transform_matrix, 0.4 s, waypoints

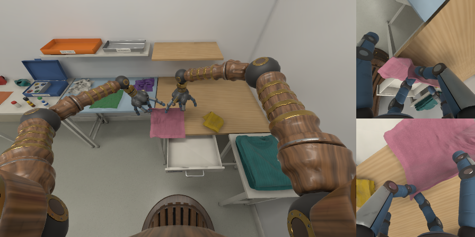R 783 -22 919, 1 0 -100, 96 28 1, 0, tips 0 -12 175, 116 0 177, -2 8 173, -115 0 177. L 778 210 912, 2 -45 -89, 100 2 1, 0, tips 0 11 176, 116 0 177, 0 -9 175, -115 0 177. Base. Head 0 52. Camera 115 2 1660, 61 0 -79, 0 -100 0
right matrix: -0.283 0.959 0.007 0.783 0.959 0.283 0.000 -0.022 -0.002 0.007 -1.000 0.919; gripper: 0.000; thumb: 0.000 -0.012 0.175; index: 0.116 0.000 0.177; middle: -0.002 0.008 0.173; ring: -0.115 0.000 0.177
left matrix: -0.016 1.000 0.024 0.778 0.893 0.025 -0.450 0.210 -0.450 0.014 -0.893 0.912; gripper: 0.000; thumb: 0.000 0.011 0.176; index: 0.116 0.000 0.177; middle: 0.000 -0.009 0.175; ring: -0.115 0.000 0.177
base: 0.000 0.000 0.000
head: -0.001 0.909

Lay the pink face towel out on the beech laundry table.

right matrix: -0.289 0.887 0.359 0.659 0.957 0.267 0.111 -0.031 0.002 0.376 -0.927 0.859; thumb: 0.000 0.008 0.161; index: 0.116 0.000 0.176; middle: 0.000 -0.019 0.152
left matrix: 0.143 0.928 0.344 0.658 0.893 0.028 -0.448 0.203 -0.426 0.372 -0.825 0.857; gripper: 0.001; thumb: 0.000 -0.010 0.161; middle: 0.000 0.021 0.152
head: 0.000 0.909
